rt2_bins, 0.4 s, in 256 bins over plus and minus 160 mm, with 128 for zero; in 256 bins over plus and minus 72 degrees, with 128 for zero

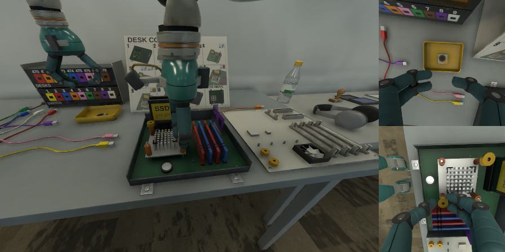R 407 -28 73, 1 0 -100, 100 1 1, 19, tips 0 -19 145, 12 17 146, -12 17 146. L 647 263 125, 9 1 -100, 6 -100 -1, 33, tips 0 26 130, 12 -24 131, -12 -25 131. Base. Head -8 33. Camera 196 -13 236, 83 -12 -54, -14 -99 0

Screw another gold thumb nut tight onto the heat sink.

0 129 127 128 127 128 210 214 128 128 128 128 128 128 128 128 128 128 128 128 128 128 128 188 128 128 128 128 128 128 128 128 128 128 128 128 128 128
